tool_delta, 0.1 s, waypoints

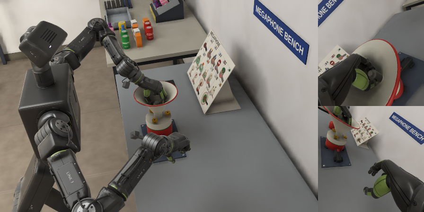R -13 960 999, 12 98 17, 56 -21 80, 44, tips 15 17 124, 24 76 125, 7 77 125, -10 40 66, -21 39 59. L -92 988 1362, 12 99 -2, -98 12 15, 25, tips 16 -24 124, 24 -64 126, 6 -64 125, -10 -40 61, -21 -40 55. Base. Camera 1163, -5 59 80, 100 8 0

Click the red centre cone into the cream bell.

R500500500500501500501t500500500m500501500r500500500l500500499 L500502502500506544486t502473491i498515495m499512495r500499497l500499498 B500500500
